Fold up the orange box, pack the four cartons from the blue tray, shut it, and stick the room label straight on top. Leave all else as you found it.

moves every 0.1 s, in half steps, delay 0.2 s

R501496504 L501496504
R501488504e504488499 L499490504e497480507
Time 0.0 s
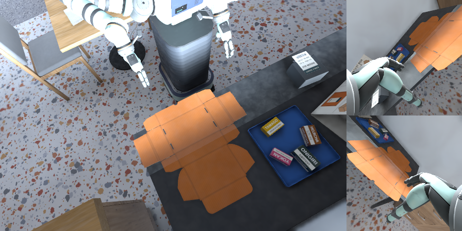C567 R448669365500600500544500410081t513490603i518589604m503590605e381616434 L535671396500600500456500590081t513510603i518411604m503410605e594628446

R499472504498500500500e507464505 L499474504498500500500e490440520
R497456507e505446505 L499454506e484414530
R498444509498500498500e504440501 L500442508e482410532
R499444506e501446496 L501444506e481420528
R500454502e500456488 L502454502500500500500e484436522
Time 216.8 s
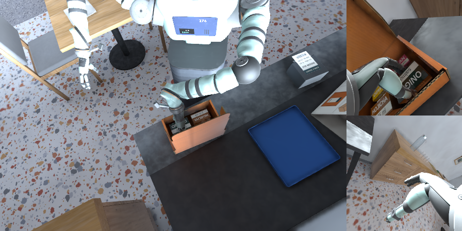C567 R382684375498600491475491404081t513490603i518589604m504590605e396602463 L484713322496599512465488593055t513494605i518427605m503427605e546636342

R550452425494498501500 L500396508496504501500i500501500
R550450423494498501500 L496392521488508502500
R550450423492498502500 L494394532480512502500
R550452425492498502500 L491396538474516501500
R550452425494498501500 L490402541472516502500
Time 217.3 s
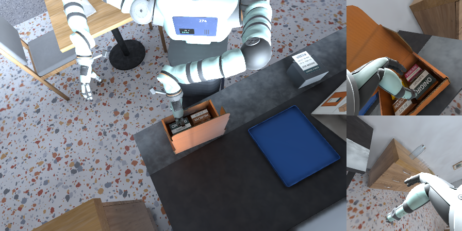C567 R395672353497599488477487404081t513490603i518589604m504590605e387609453 L484688325495600505469493595054t513494605i518427605m503427605e549620345

R550452425494498501500 L493414538472516502500e500446529
R550452425492498502500e481572394 L496430531472518502500
R550452423e498554388 L499446525470520502500
R550452423495498503500e510542388 L502462520468518502500
R550454425493498504500 L507482515468518504500
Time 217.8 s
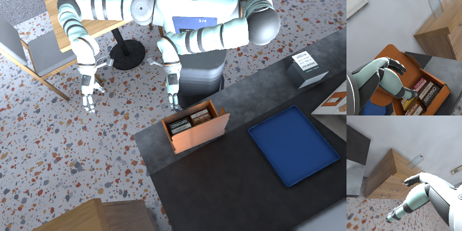C567 R408659331497598482478482404081t513490603i518589604m504590605e377628429 L481665333492597479485520597054t513494605i518427605m503427605e551602353

R546456434493498504500 L508492509472518504500
R537466448 L505498507478514502500
R527474462496500501500 L505498505482510502500
R522476469496500501500 L502504510485510499500e509552464
R522476469496498501500e512500477 L500504510487512498500e529658413
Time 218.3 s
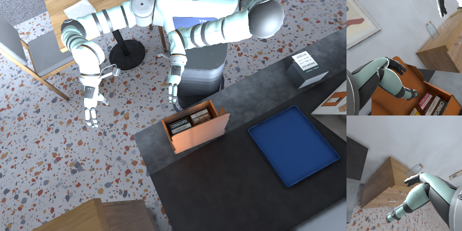C567 R419649312496598479480479404081t513490603i518589604m504590605e383635402 L482661335484589456499544590054t513494605i518427605m503427605e551598355

R523478463496498501500e524504458 L503502504484510503500e532744406
R526476458 L513498493483506505500e524724446
R527474462496500501500 L515498495480506504500
R527470464 L511500504478508502500
R535462452494498501500 L508500511474514503500
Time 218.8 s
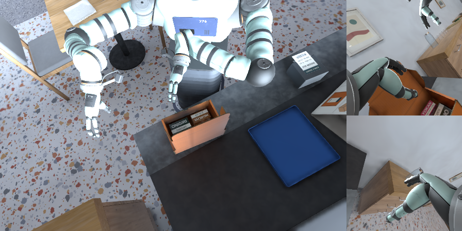C567 R425643301496597477481477405081t513490603i518589604m504590605e389635391 L483661335479582447507556583054t513494605i518428605m503427605e557637340

R546456434494498501500 L510502508470518504500e530530498
R552454422495498503500 L511504504468518504500e534524497
R553454420493498504500 L513504504468518504500e535514499
R552452424492498502500 L511502506466520505500e537504501
R548454433492498502500 L509500506466520503500e539498500
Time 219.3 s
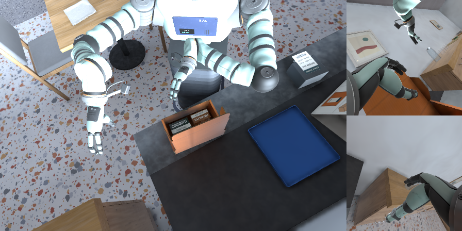C567 R436633284495596474483473405081t513490603i518589604m504590605e404631376 L484662335467565431515576564054t513494605i518428605m503427605e563647339

R529470462 L507500507468520502500e537496501
R510488488 L507502507470520504500e533488502
L503500505480512504500
L500496502
R499498504
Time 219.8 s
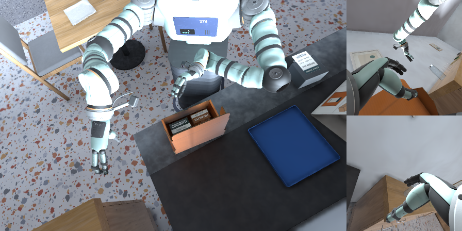C567 R444625272494595471484470406081t513490603i518589604m504590605e421625367 L486662336453542422522591536054t513494605i518428605m503427605e572647339

L500496502500500500500
hold
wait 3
L502498502
hold
hold
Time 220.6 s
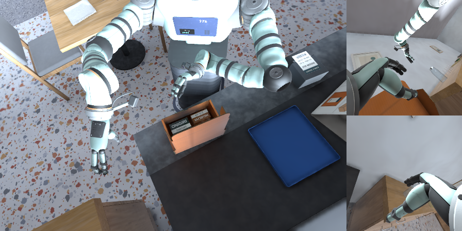C567 R444626272494595470484469406081t513490603i518589604m504590605e421625367 L486662336452541422522591534054t513494605i518428605m503427605e573647339

hold
B500499501
B498494508
B494484521
B490473535
B488463548
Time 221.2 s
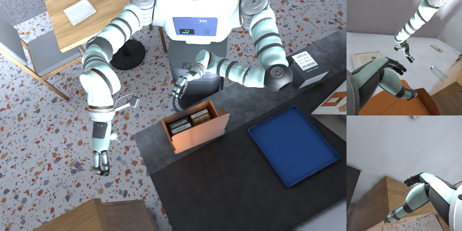C567 R446626271495595470486470406081t513490603i518589604m504590605e421625366 L487663336453541421521591535054t513494605i518428605m503427605e573647341

B486455558
B484448565
B483445570
B483444572
B483444571
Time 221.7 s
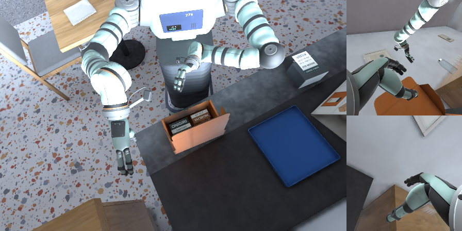C567 R461625272501595469506469405081t513490603i518589604m504590605e417625360 L488662344471540413513591538054t513494605i518428605m503427605e572647363

B484447568
B486453561
B487460551
L504498501 B490469539
B493480526
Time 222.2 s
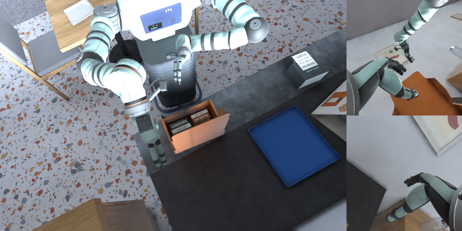C567 R479625276509595471530469410081t513490603i518589604m504590605e416625350 L487662352494541409503591540054t513494605i518428605m503427605e564647394

B497491512
hold
hold
hold
hold
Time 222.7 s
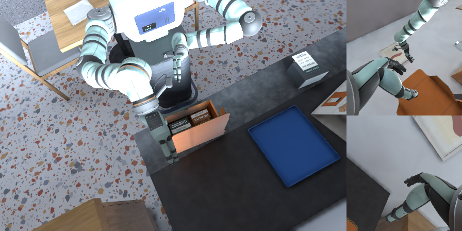C567 R485626277511595471536469412081t513490603i518589604m504590605e416625347 L488662354500541409500591541054t513494605i518428605m503427605e560647403

hold
hold
hold
hold
hold
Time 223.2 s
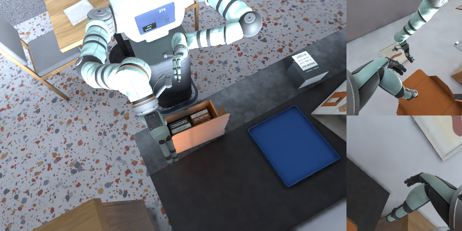C567 R484626277511595471536469412081t513490603i518589604m504590605e415625347 L487662354500541409501591541054t513494605i518428605m503427605e559647403

hold
Le505508503
Le513552516
L498498502e518594529
Le512614538
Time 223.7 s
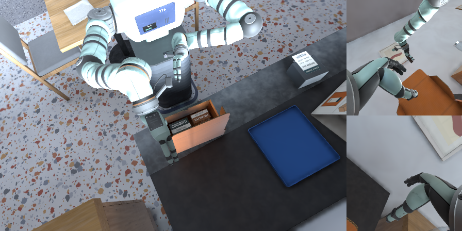C567 R484626277511595471536469412081t513490603i518589604m504590605e416625347 L487662354500541409501591541054t513494605i518428605m503427605e560648403

Le503618544
Le489620549
Le476620554
Le461618559
Le445614564
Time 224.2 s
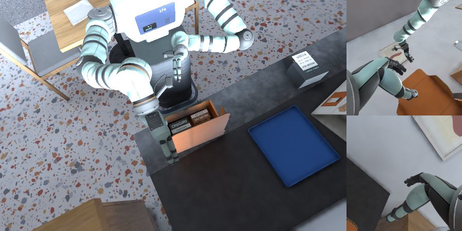C567 R484626277511595471536469412081t513490603i518589604m504590605e416625347 L487663354500542409500591542054t513494605i518428605m503427605e561678413

Le430606567
Le414598568
Le400586569
Le387572567
L500496502e393550558
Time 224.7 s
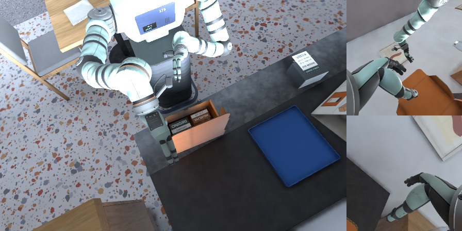C567 R484626278511595471536469412081t513490603i518589604m504590605e416625347 L487663354499542409501591542054t513494605i518428605m503427605e543708430

Le439524533
hold
hold
hold
hold
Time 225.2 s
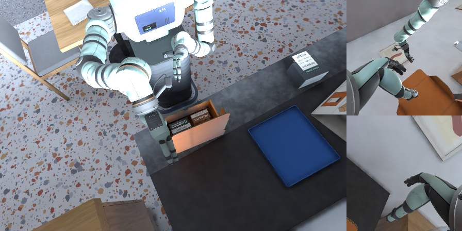C567 R484626277511595471536469412081t513490603i518589604m504590605e416625347 L487662354500541409501591541054t513494605i518428605m503427605e523719441

hold
hold
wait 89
R479504539493496495500t499508501i500494501m500496500 L527460501511494502500t500499500e512478449
R460512573484492491500t499513501i500488501m500490500 L551422498524490506500e517452399
R450516585483492487500t500516501i500486501m500487500 L553410500527488505500e505432383
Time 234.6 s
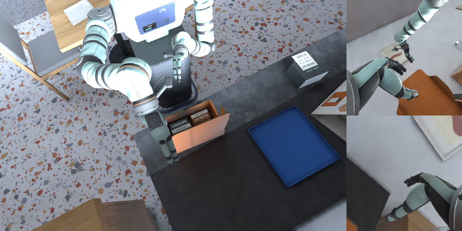C567 R484626279511595471536469412081t513490603i518589604m504590605e416625347 L488662354500542409500591542054t513494605i518428605m503427605e523719441

R452518587485490487500t500508500i500489500m500487500 L553410500527488505500e495420385
R460522584484490489500t500505500i500495500m500495500 L553416487527488505500e492410389
R469528578484490489500t500503500i500497500m500495500 L547428470529486504500e497404401
R483542569482490489500t500506500i500498500m500499500 L538442446530486506500e510400416
R498558560481488487500t500509500i500496500m500498500 L530452425530484506500e527398433
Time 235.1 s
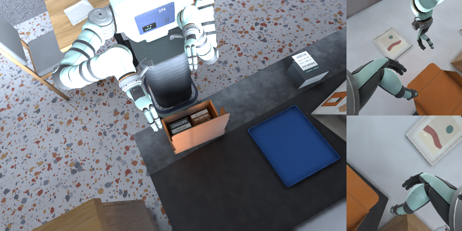C567 R472631300525586455538449423057t513505604i518573605m504575605e387635347 L503640351506564423491577563053t513494605i518428605m503427605e524701412

R512572551479488486500t500501500i500499500 L527460411530484506500e538394447
R522578547479488486500t500497500m500498500 L524466405530486506500e545390458
R525582546478486484500 L524472404530486506500e542388467
R527582544476486484500i500501500 L522476404525486505500e521396473
R531578541476488484500 L516492407522488506500e500414482
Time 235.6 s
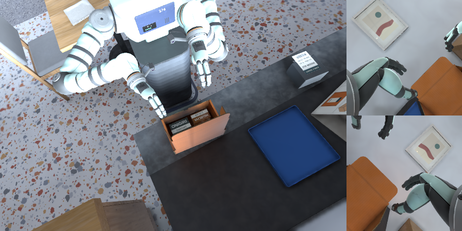C567 R474649314541571443538430439051t513509604i518571605m504573605e375650350 L510630329511584447477554581053t513494605i518428605m503427605e530672395

R536574536476488484500 L508510409517492505500
R548568527479488486500 L500526410513494504500e490436490
R561560518481490487500 L498540411511494504500e484436493
R571552508481490487500 L501546414509494504500
R571542498482490489500e556544507 L502548426509496502500
